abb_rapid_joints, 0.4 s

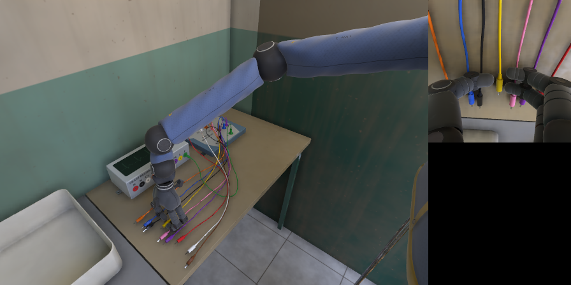R joints 75 7 -107 73 -62 -6 -22, 778 130 3, -1 11 -99, -100 4 1, 19, tips 0 -21 158, 15 20 159, -15 20 160. Torso joints 932. Base. Camera 309 452 778, 48 -64 -60, -81 -59 -2
MoveAbsJ [75.3,7.0,-106.9,72.5,-62.2,-5.8,-22.3], vmax, fine, tool0;
g_MoveTo 18.8;
Set_thumb [0.0,-21.4,158.3];
Set_index [15.2,20.1,158.6];
Set_middle [-15.2,19.7,160.2];
Set_torso [931.7];
Set_base [0.0,0.0,0.0];

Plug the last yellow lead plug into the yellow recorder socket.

MoveAbsJ [75.4,6.8,-107.1,72.7,-62.2,-6.1,-22.5], vmax, fine, tool0;
g_MoveTo 12.2;
Set_thumb [0.0,-16.8,156.4];
Set_index [15.2,17.8,158.8];
Set_middle [-15.2,15.2,158.2];
Set_base [0.0,0.2,0.0];
